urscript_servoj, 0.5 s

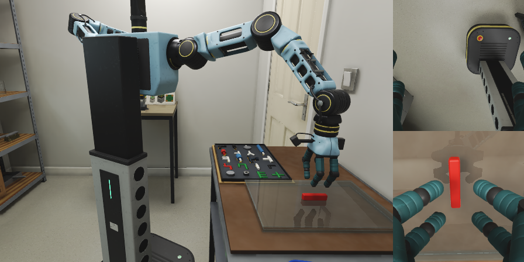R joints -20 111 -99 72 -141 -48 -151, -23 -710 101, 0 2 -100, 88 48 1, 27, tips 19 -21 131, 19 22 131, -19 22 131, -19 -22 131. L joints -10 121 14 126 -63 75 -51, 368 298 295, 0 0 -100, 0 -100 0, 112, tips 19 66 131, 19 -66 131, -19 -66 131, -19 66 131. Torso joints 795. Base. Camera -752 -724 430, 83 47 -29, 50 -87 1
servoj([-0.3522, 1.9344, -1.7205, 1.2621, -2.4571, -0.8417, -2.6412]) # right
rq_move(193) # right
set_thumb([0.019, -0.021, 0.131]) # right
set_index([0.019, 0.022, 0.131]) # right
set_middle([-0.019, 0.022, 0.131]) # right
set_ring([-0.019, -0.022, 0.131]) # right
servoj([-0.1679, 2.1077, 0.2478, 2.2060, -1.1030, 1.3051, -0.8860]) # left
rq_move(0) # left
set_thumb([0.019, 0.066, 0.131]) # left
set_index([0.019, -0.066, 0.131]) # left
set_middle([-0.019, -0.066, 0.131]) # left
set_ring([-0.019, 0.066, 0.131]) # left
set_torso([0.795])
set_base([0.000, 0.000, 0.0000])

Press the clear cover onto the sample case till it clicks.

servoj([-0.3409, 1.9271, -1.7342, 1.2510, -2.4467, -0.8398, -2.6699]) # right
rq_move(192) # right
set_thumb([0.019, -0.022, 0.130]) # right
servoj([-0.1679, 2.1084, 0.2480, 2.2067, -1.1034, 1.3048, -0.8851]) # left
